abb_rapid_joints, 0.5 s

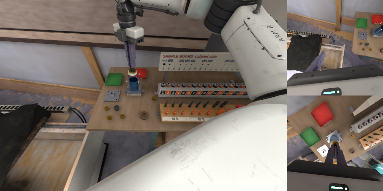R joints 111 25 -103 67 -71 94 109, 562 -176 214, 0 0 -100, -93 -37 0, 11. L joints 105 71 -65 118 -86 98 38, 450 310 325, 49 -9 -87, -17 -99 1, 85. Torso joints 344. Base. Head -26 50. Camera 139 -34 489, 57 -29 -77, -45 -90 0
T_ROB_R: MoveAbsJ [110.7,25.1,-103.1,66.8,-71.1,93.9,108.7], vmax, fine, tool0;
T_ROB_R: g_MoveTo 11.2;
T_ROB_L: MoveAbsJ [104.6,71.1,-65.0,117.6,-85.7,98.0,37.9], vmax, fine, tool0;
T_ROB_L: g_MoveTo 84.5;
Set_torso [344.3];
Set_base [0.0,0.0,0.0];
Set_head [-26.5,50.1];

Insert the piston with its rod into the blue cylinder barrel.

T_ROB_R: MoveAbsJ [108.1,25.4,-104.0,67.1,-72.9,90.9,108.3], vmax, fine, tool0;
T_ROB_R: g_MoveTo 0.2;
T_ROB_L: MoveAbsJ [104.6,71.2,-65.0,117.7,-85.7,98.0,37.9], vmax, fine, tool0;
Set_base [0.1,0.0,0.0];
